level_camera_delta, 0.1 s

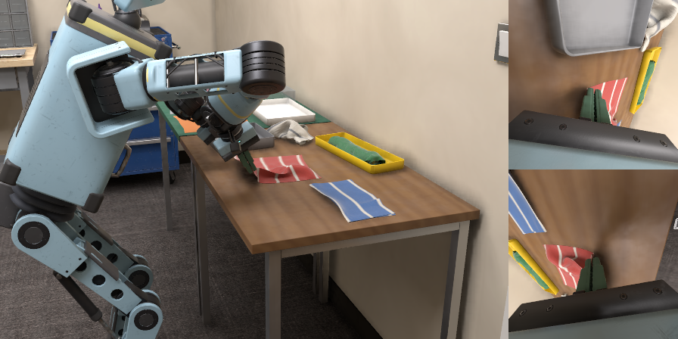R -17 543 1536, 38 87 30, -84 46 -27, 2. L -65 558 1774, 66 74 15, 74 -67 4, 2. Base. Camera 1381, 0 34 94, 100 1 0

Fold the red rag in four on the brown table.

R496505498500501500498 L499499499500501500512
